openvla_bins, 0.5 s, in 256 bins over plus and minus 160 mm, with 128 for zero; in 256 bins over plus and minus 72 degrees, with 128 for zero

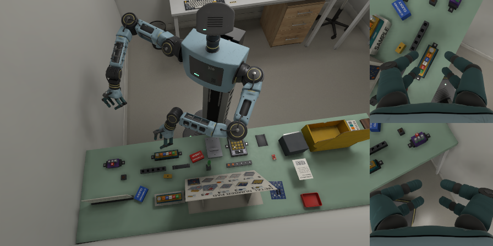R -426 -88 1214, -17 85 50, -92 -31 22, 28, tips 19 -22 109, 19 22 109, -19 22 109, -19 -22 109. L -134 107 1138, -39 65 65, -55 -73 40, 48, tips 19 32 131, 19 -32 131, -19 -31 131, -19 31 131. Base. Camera 2055, -6 -45 -89

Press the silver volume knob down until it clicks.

128 128 128 128 128 128 64 128 128 128 128 128 128 128 128 128 128 128 128 130 127 127 128 127 128 106 128 128 128 128 129 128 128 128 128 128 128 128 128 128 128
